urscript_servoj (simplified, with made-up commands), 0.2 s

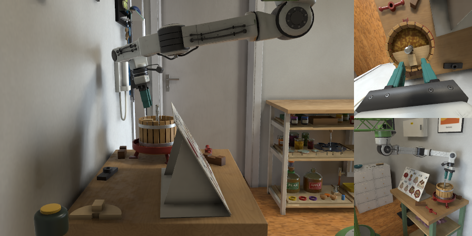R joints 0 82 92 55 -93 -91 -52, 819 -319 239, -20 0 -98, 5 100 -1, 42. Torso joints 479. Base. Camera 671 1057 410, 2 -99 -17, -100 -1 -1
servoj([-0.0048, 1.4298, 1.5988, 0.9596, -1.6314, -1.5857, -0.9048])
rq_move(140)
set_torso([0.479])
set_base([0.000, 0.000, 0.0000])

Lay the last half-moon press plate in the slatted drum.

servoj([-0.0757, 1.4783, 1.5944, 1.0497, -1.6234, -1.6313, -0.8061])
rq_move(111)
set_base([0.000, 0.000, -0.0002])
